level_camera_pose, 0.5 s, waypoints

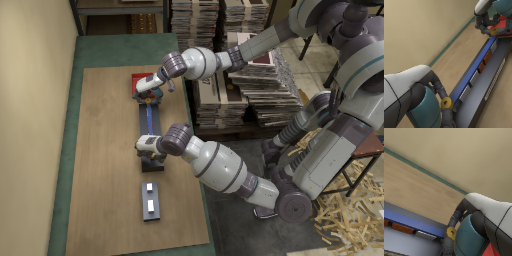R -135 1042 922, 0 100 1, -100 0 7, 10, tips 25 35 132, 26 77 135, 8 54 90. L -97 1042 633, 1 100 1, 93 -1 -37, 9, tips 24 -38 132, 26 -80 134, 9 -54 89. Camera 1126, 5 80 60, 100 -6 0
R466761481500600501400500507010t500500500i500500500m500500500 L476760408501600501593499463009t500500500i500500500m500500500

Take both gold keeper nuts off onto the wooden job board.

R466760480500600500441500419000t501514495i503485494m500500493 L476760409500600500581500559000t503485494i502511495m500500494
